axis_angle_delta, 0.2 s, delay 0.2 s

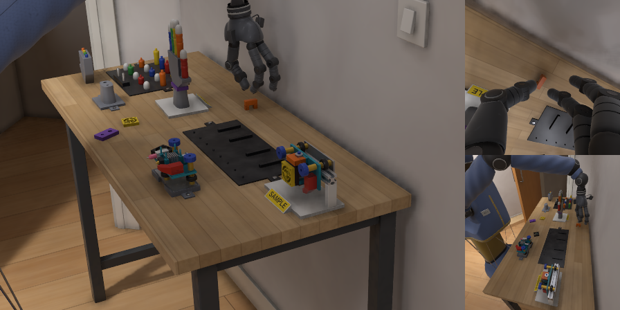R 865 193 70, 10 -7 -99, 57 -81 12, 40, tips 0 -22 177, 15 60 178, -15 21 178. Base. Camera 450 -1667 759, 17 89 -42, 98 -21 -5

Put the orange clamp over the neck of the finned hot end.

position: 0.1 -0.2 -3.2; rotation: 0.02 0.10 -0.99 1.2; gripper: 4.0; thumb: 0.0 0.1 0.0; index: 0.0 0.0 0.0; middle: 0.0 0.0 0.0
base: 0.0 0.0 0.0
